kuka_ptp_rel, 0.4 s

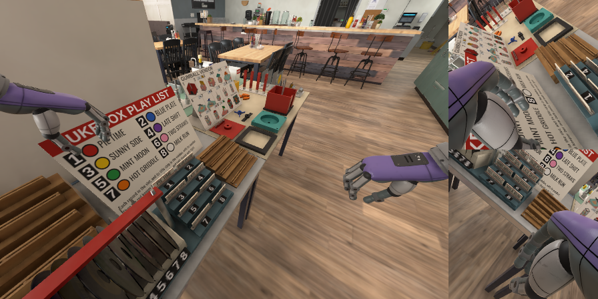R joints 76 87 -44 114 115 -65 -50, 416 -298 170, 0 0 -100, 34 94 1, 14, tips 16 32 125, 21 61 126, 4 61 126, -13 62 122. L joints 95 97 -45 122 102 -67 1, 419 338 279, 0 0 -100, -89 46 0, 42, tips 15 -19 125, 21 -75 125, 4 -75 125, -13 -76 121. Torso joints 349. Base. Head 6 42. Camera 192 9 494, 73 8 -67, 11 -99 0

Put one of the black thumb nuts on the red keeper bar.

R: PTP_REL {A1 0.02, A2 -0.07, A3 0.01, A4 -0.03, A5 -0.06, A6 -0.05, A7 0.05}
R: GRIP(14.1)
L: PTP_REL {A1 2.38, A2 -7.88, A3 6.20, A4 -17.78, A5 1.02, A6 -14.33, A7 -10.76}
L: GRIP(41.8)
